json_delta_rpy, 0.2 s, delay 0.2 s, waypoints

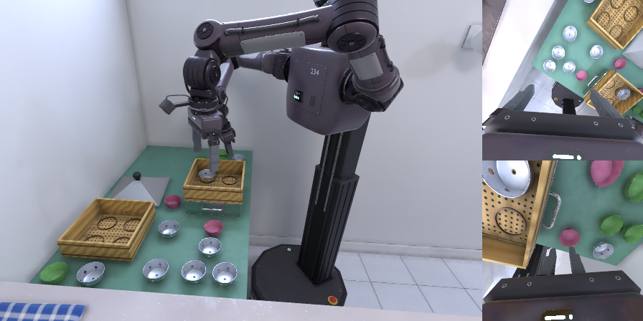R 282 -307 148, -24 1 -97, -7 -100 1, 25. L 560 135 396, 0 0 -100, 0 -100 0, 110. Base. Camera 764 715 715, -41 -78 -47, -89 46 3

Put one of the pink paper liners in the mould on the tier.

{"right": {"position": {"x": -40.7, "y": -18.8, "z": -67.0}, "rotation": {"roll": 0.2, "pitch": 0.2, "yaw": 3.3}}, "left": {"position": {"x": 0.3, "y": 0.5, "z": -0.2}, "rotation": {"roll": -0.1, "pitch": -0.1, "yaw": 0.0}}, "base": {"forward": -0.3, "left": 0.0, "turn_left": 0.0}}
